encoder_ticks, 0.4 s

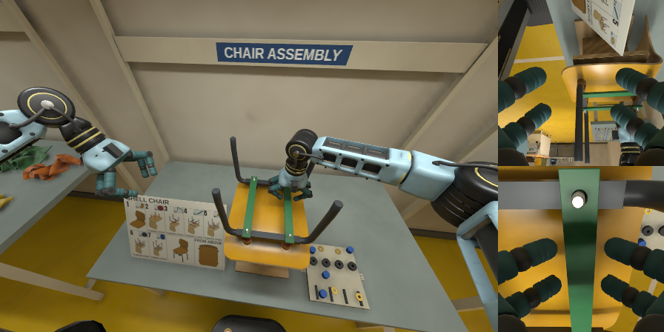R joints 89 31 -96 93 -91 82 -25, 488 -95 1025, 0 1 -100, -4 -100 -1, 34, tips 19 -25 109, 19 25 110, -19 25 109, -19 -25 110. L joints 82 85 -68 111 -60 94 21, 386 307 1167, -7 -45 -89, 99 -16 0, 54, tips 19 35 117, 19 -35 118, -19 -35 118, -19 35 118. Torso joints 800. Base. Camera 136 9 1504, 72 6 -70, 8 -100 0
3066,2401,950,3109,1016,2985,1759,34,19,-25,109,19,25,110,-19,25,109,-19,-25,110,2979,3019,1277,3306,1369,3123,2283,54,19,35,117,19,-35,118,-19,-35,118,-19,35,118,800,0,0,2048

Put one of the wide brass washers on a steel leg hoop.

3121,2415,984,3164,1058,3047,1948,34,19,-24,109,19,25,109,-19,25,109,-19,-25,110,2979,3019,1278,3307,1369,3123,2283,54,19,34,117,19,-35,118,-19,-35,118,-19,36,117,800,0,0,2048
